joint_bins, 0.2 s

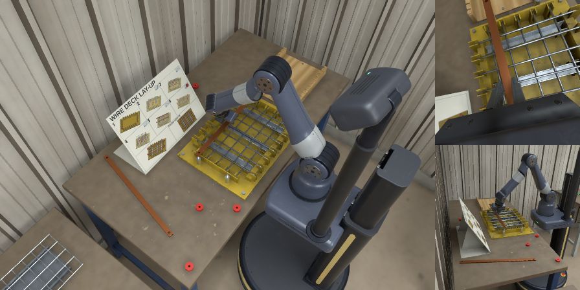R joints -5 43 93 -38 54 120, 499 -74 938, 0 -50 -87, -100 -1 0, 20. Torso joints 551. Base. Camera -95 801 2220, 35 -46 -81, -80 -61 0

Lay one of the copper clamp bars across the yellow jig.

127 131 128 127 126 131 0 128 128 128 128
